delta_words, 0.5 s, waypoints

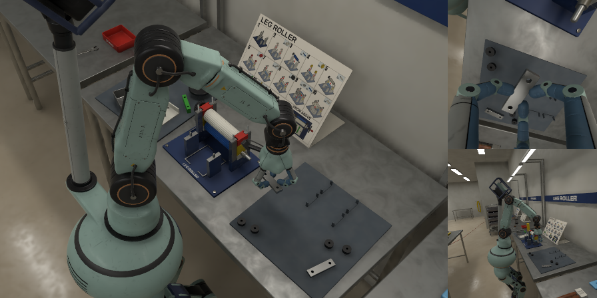R 141 1077 818, 1 100 -1, 84 0 54, 24, tips 0 -23 132, 16 11 131, -15 11 131. Base. Camera 2076, 0 75 66, 100 0 0

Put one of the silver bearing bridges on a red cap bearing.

R left 57 up 56 away 125 ccw 35 close 14t500507496i500494498m501494498 B500500500
